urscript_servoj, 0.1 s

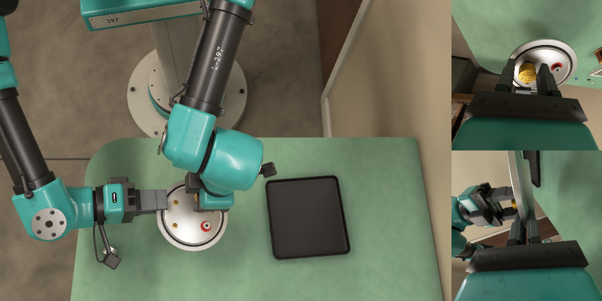R joints 0 54 69 58 70 -26, 730 -80 971, 3 96 -29, -2 -29 -96, 8. L joints -21 54 69 -4 60 -73, 733 3 974, -2 -28 -96, 99 -10 1, 41. Camera 944 11 1769, -34 6 -94, 18 98 -1
servoj([0.0067, 0.9338, 1.1957, 1.0167, 1.2232, -0.4540]) # right
rq_move(234) # right
servoj([-0.3594, 0.9377, 1.1961, -0.0615, 1.0484, -1.2828]) # left
rq_move(144) # left

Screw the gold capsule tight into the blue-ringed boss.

servoj([0.0082, 0.9339, 1.1958, 1.0239, 1.2268, -0.4609]) # right
rq_move(255) # right
servoj([-0.3593, 0.9348, 1.2022, -0.0617, 1.0394, -0.8293]) # left
